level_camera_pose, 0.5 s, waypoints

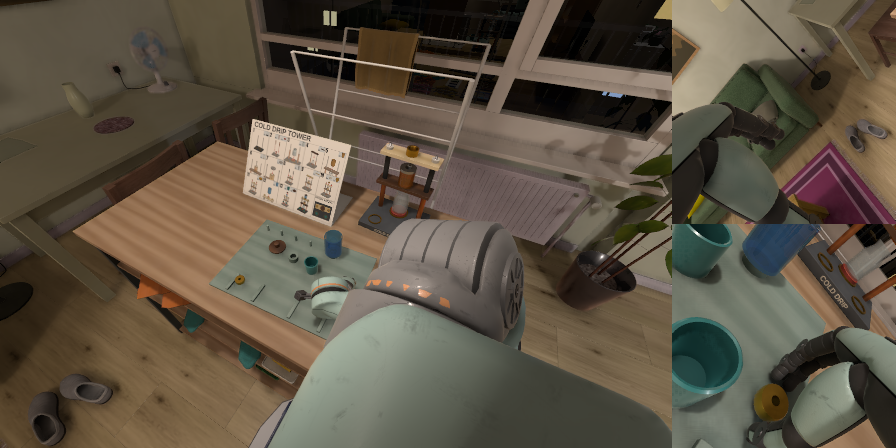R 23 676 369, 0 100 0, 46 0 89, 39, tips 13 14 105, 20 65 105, 5 65 105. L -562 172 -151, 0 100 0, 89 0 -45, 81, tips 13 10 103, 18 -89 104, 3 -90 105. Base. Head -63 46. Camera 699, 0 72 70, 100 0 0
R506669342500600500546500589039t500500500i500500500m500500500 L360543212500600500589500455081t500500500i500500500m500500500 B500500500 E500500

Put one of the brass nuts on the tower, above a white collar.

R506669342500600500546500589027t500506500i500493500m500493500 E501500
